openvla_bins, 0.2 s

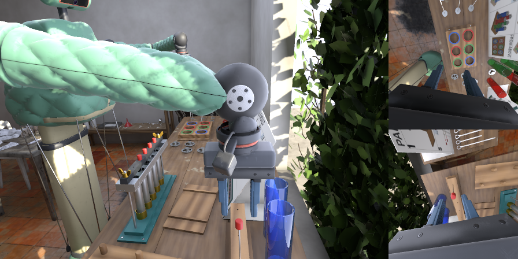R 81 141 417, 7 94 33, -98 2 17, 40. L -68 -340 1441, 8 94 32, 85 11 -52, 50. Camera 510, -7 -94 -32

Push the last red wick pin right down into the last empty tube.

129 140 133 128 128 128 93 128 128 128 128 128 128 117
